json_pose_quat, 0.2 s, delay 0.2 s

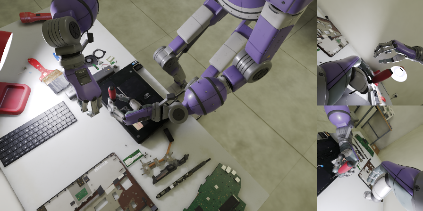R 581 -4 166, 31 1 -95, -5 100 -1, 28, tips 15 26 124, 23 69 126, 6 68 125, -10 40 66. L 494 -3 106, 20 -98 1, -98 -20 5, 9, tips 15 -32 125, 24 -56 125, 6 -57 125, -11 -40 57. Base. Camera 655 340 788, -35 -30 -89, -76 65 8
{"right": {"position": [0.581, -0.004, 0.166], "rotation": [0.157, -0.025, 0.987, 0.001], "gripper": 0.028, "thumb": [0.015, 0.026, 0.124], "index": [0.023, 0.069, 0.126], "middle": [0.006, 0.068, 0.125], "ring": [-0.010, 0.040, 0.066]}, "left": {"position": [0.494, -0.003, 0.106], "rotation": [0.463, 0.556, -0.429, 0.541], "gripper": 0.009, "thumb": [0.015, -0.032, 0.125], "index": [0.024, -0.056, 0.125], "middle": [0.006, -0.057, 0.125], "ring": [-0.011, -0.040, 0.057]}, "base": [0.000, 0.000, 0.000]}

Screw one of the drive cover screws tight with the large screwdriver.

{"right": {"position": [0.511, -0.011, 0.205], "rotation": [0.043, -0.089, 0.995, 0.009], "gripper": 0.029, "thumb": [0.015, 0.025, 0.124], "middle": [0.006, 0.069, 0.126]}, "left": {"position": [0.493, -0.003, 0.106], "gripper": 0.000, "thumb": [0.016, -0.044, 0.122], "index": [0.023, -0.051, 0.123], "middle": [0.006, -0.051, 0.123], "ring": [-0.011, -0.040, 0.058]}}
